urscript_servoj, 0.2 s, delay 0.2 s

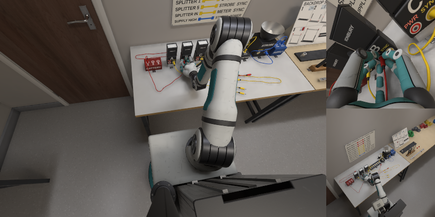R joints 17 52 118 -24 -68 -160, 700 -102 820, 97 9 -22, -23 25 -94, 25, tips 0 -20 146, 18 -5 146, 13 16 147, -14 15 147, -18 -6 146. Torso joints 614. Base. Camera 4 176 1539, 44 -7 -90, -17 -99 0
servoj([0.3026, 0.9088, 2.0510, -0.4127, -1.1853, -2.7991])
rq_move(215)
set_thumb([0.000, -0.020, 0.146])
set_index([0.018, -0.005, 0.146])
set_middle([0.013, 0.016, 0.147])
set_ring([-0.014, 0.015, 0.147])
set_little([-0.018, -0.006, 0.146])
set_torso([0.614])
set_base([0.000, 0.000, 0.0000])

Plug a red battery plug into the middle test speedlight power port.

servoj([0.3194, 0.8931, 2.1126, -0.4225, -1.2298, -2.8170])
rq_move(204)
set_thumb([0.000, -0.022, 0.147])
set_index([0.021, -0.007, 0.146])
set_middle([0.013, 0.018, 0.147])
set_ring([-0.012, 0.022, 0.147])
set_little([-0.020, -0.007, 0.146])
set_base([0.000, 0.000, -0.0003])
